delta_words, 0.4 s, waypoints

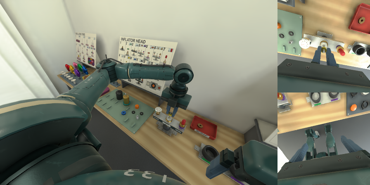R 209 265 22, 0 100 0, 79 0 -61, 110. L 159 354 306, 0 100 0, 79 0 -61, 18. Base. Camera 480, 0 60 80, 100 0 0

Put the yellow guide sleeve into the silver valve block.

R right 0 L down 26 tipaway 0 close 18 B500500500
